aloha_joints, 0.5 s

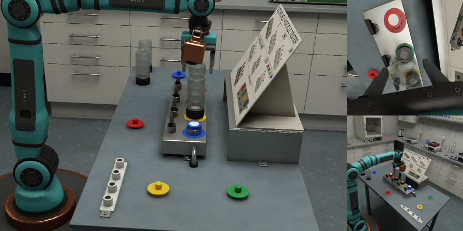R joints -36 -2 95 0 88 98, 527 333 183, 0 0 -100, 88 47 0, 78. Base. Camera 1332 -956 753, -51 74 -44, 81 58 2
[-0.621, -0.042, 1.653, 0.001, 1.528, 1.702, 0.71, 0.000, 0.000, 0.000]

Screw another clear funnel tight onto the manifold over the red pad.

[-0.684, -0.059, 1.585, 0.000, 1.614, 1.686, 0.71, 0.000, 0.000, 0.000]
